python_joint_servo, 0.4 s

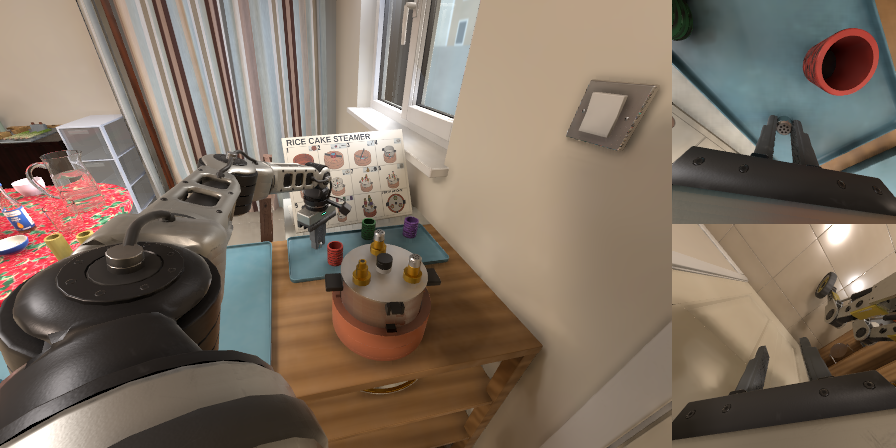R joints 83 117 -72 133 -80 96 -25, 211 -431 194, 0 0 -100, -66 75 0, 44. L joints 75 69 -96 45 -79 72 83, 414 624 20, 0 0 -100, -95 -30 1, 20. Torso joints 375. Base. Head 55 33. Camera 91 73 489, 48 69 -54, 82 -57 0
right.servo_j([1.442, 2.049, -1.261, 2.323, -1.391, 1.676, -0.429])
right.gripper.move(0.044)
left.servo_j([1.311, 1.196, -1.680, 0.791, -1.387, 1.261, 1.451])
left.gripper.move(0.020)
torso.move(0.375)
base.move(0.000, 0.000, 0.000)
head.move(0.959, 0.568)

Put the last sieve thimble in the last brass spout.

right.servo_j([1.442, 2.050, -1.262, 2.323, -1.391, 1.675, -0.429])
left.servo_j([1.375, 1.237, -1.673, 0.861, -1.430, 1.317, 1.471])
left.gripper.move(0.000)
